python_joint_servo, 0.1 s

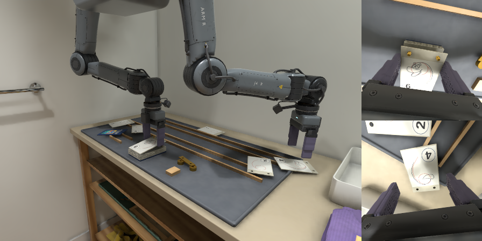R joints 2 1 29 87 0 -89 19, 394 -439 80, 0 0 -100, 75 66 0, 94. L joints -6 22 -69 106 -12 -83 -99, 119 10 56, 0 0 -100, -3 -100 0, 79. Torso joints 622. Base. Camera -378 -634 372, 68 68 -28, 71 -71 1
right.servo_j([0.034, 0.016, 0.501, 1.514, 0.009, -1.556, 0.336])
right.gripper.move(0.094)
left.servo_j([-0.113, 0.389, -1.205, 1.849, -0.209, -1.440, -1.728])
left.gripper.move(0.079)
torso.move(0.622)
base.move(0.000, 0.000, 0.000)

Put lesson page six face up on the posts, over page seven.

left.servo_j([-0.107, 0.386, -1.211, 1.829, -0.207, -1.424, -1.724])
left.gripper.move(0.070)
